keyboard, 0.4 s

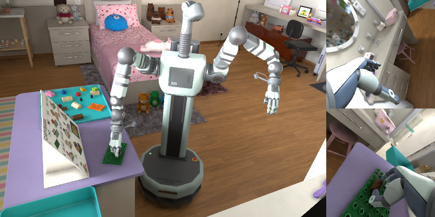R -171 892 961, 3 100 -2, -6 -2 -100, 17, tips 15 18 91, 14 58 91, 5 38 52, -9 37 47. L 577 648 1097, 0 100 0, 12 0 99, 81, tips 13 10 103, 18 -89 104, 3 -90 105, -11 -90 102. Base. Camera 1688, 3 53 85, 100 -6 0

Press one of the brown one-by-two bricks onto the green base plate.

R> a1 r6 s1 x1 thumb -1 -13 4 index -3 13 6 L> s1
